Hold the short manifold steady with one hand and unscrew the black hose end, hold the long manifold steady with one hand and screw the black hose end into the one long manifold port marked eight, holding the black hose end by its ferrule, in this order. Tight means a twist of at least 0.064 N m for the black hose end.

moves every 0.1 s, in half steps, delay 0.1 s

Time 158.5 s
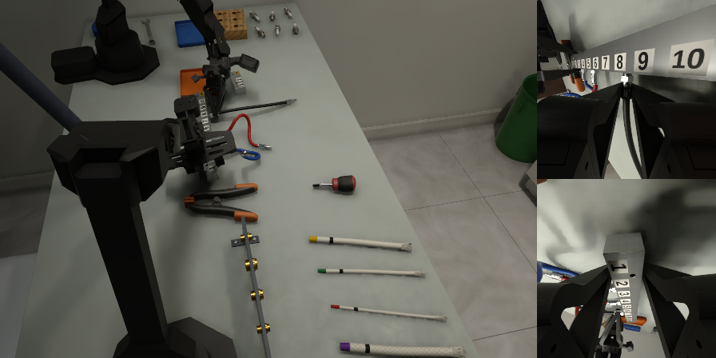C549 R466665399507590542406521472030 L462665440502569428502572569010

hold
hold
hold
L504494500504498498500
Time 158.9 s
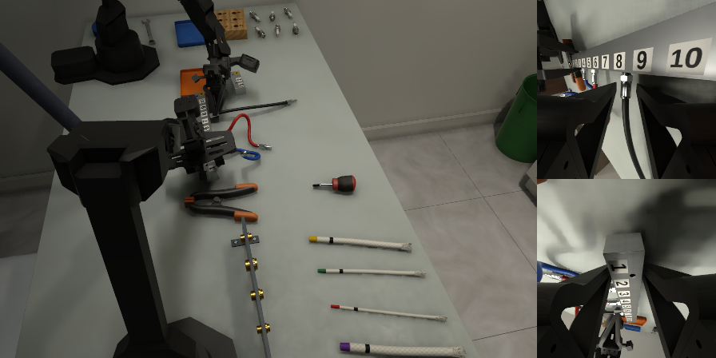C549 R466665399507590542406521472030 L462665440502569428502572569023

L512484497518494498500
L521472496539490496500
L523462491557488496500
L523460491571486498500
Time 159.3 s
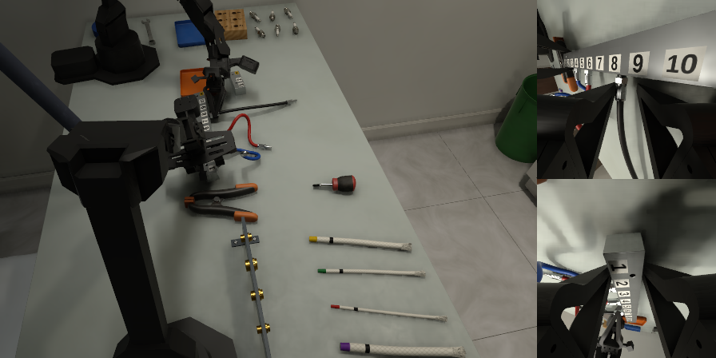C549 R466665399507590542406521472030 L462667441501578438495562578023

L519470494584486504500
L518480498594486507500
L516486502602484510500
L515494506603482512500
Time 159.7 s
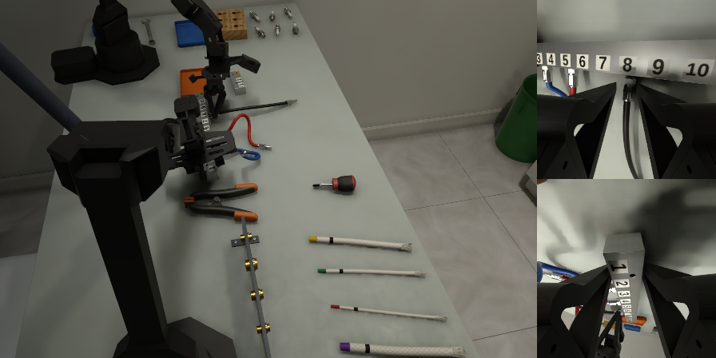C549 R466665399507590542406521472030 L464665441498598479482521596023

L514490504592484508500
L512488501574488506500
L508488499548492503500
L506488497526496501477
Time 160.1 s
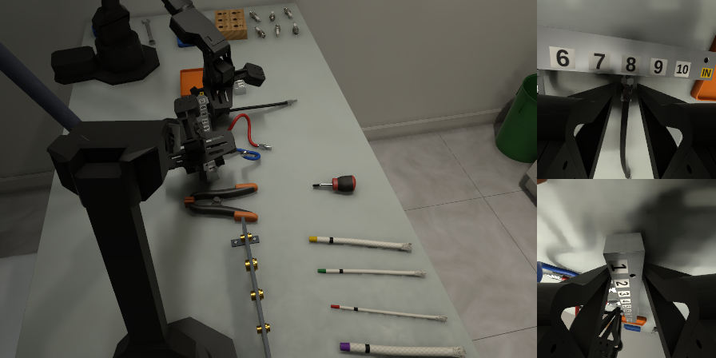C549 R466665399507590542406521472030 L465665442491596526473472592023

hold
hold
hold
L505488494496502498500
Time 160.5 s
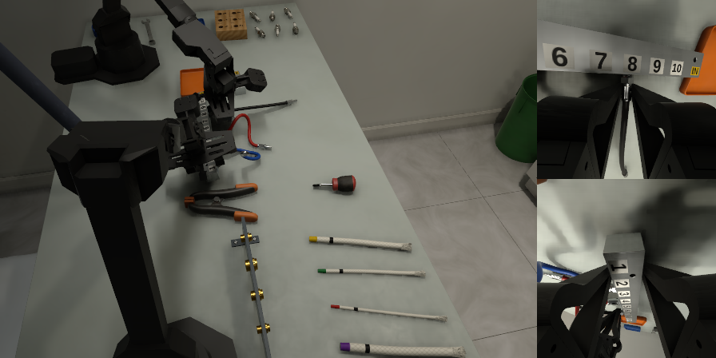C549 R466665399507590542406521472030 L465665442490594534472465589010

L505480494483504494500
L507472495465508488500
L505472494444512483500
L505474493428516482500
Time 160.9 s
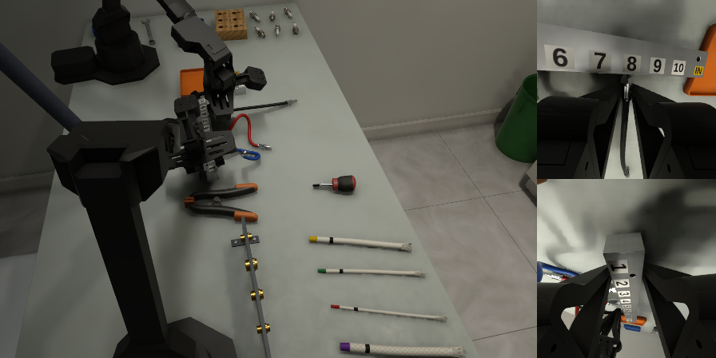C549 R466665399507590542406521472030 L465665442493597522475477594010

L501476492420518481500
L501478492416520478500
L499478492414518478500
L499480494414518478500
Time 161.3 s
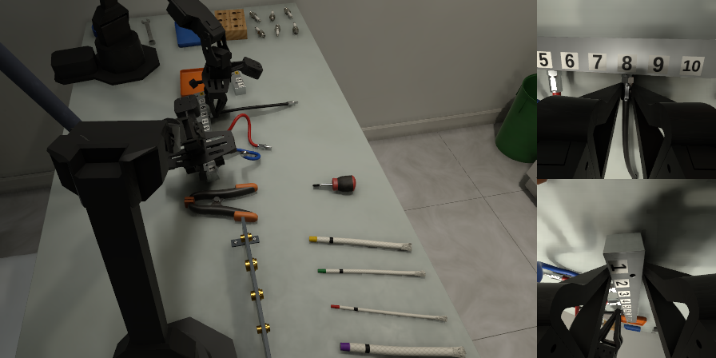C549 R466665399507590542406521472030 L464665441500598480486520597010

L494488495415516484500
L488498497419514489500
L490498497429512490500
L494498497443508491500
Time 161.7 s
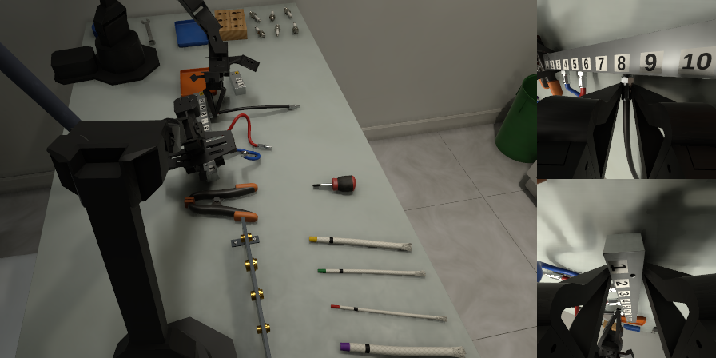C549 R466665399507590542407521471030 L463666440502580440499560580010

L498496500462504496500
L502496502478500498513
hold
hold
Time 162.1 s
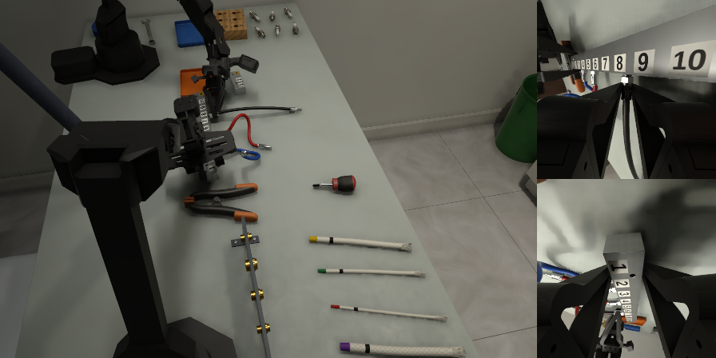C549 R466665399507590542406521471030 L462665440502569428503572569020

hold
L502496500500498500500
L508488497514496500500
L517476496532490498500
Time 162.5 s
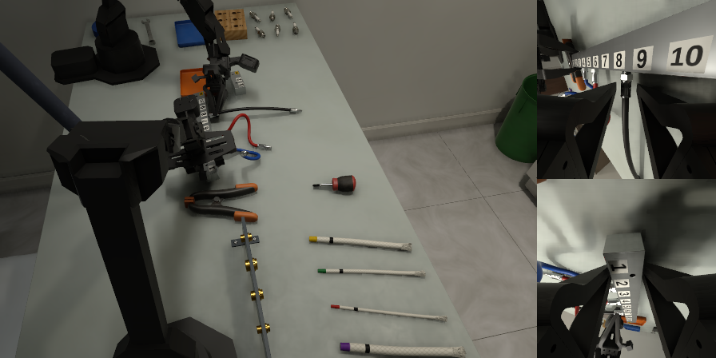C549 R466665399507590542406521471030 L462666440502570429500571570023

L523466493553488498500
L523458493567488498500
L521464494580486501500
L518478498592486504500
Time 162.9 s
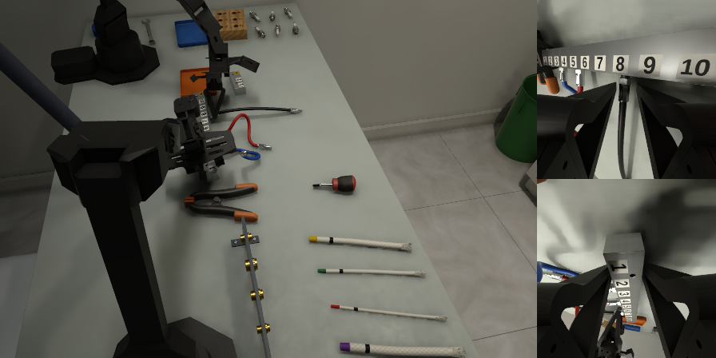C549 R466665399507590542406521472030 L463666441500590457487542590023

L518484502600484507500
L515494506603484512500
L514492504595484511500
L512486501579486509500
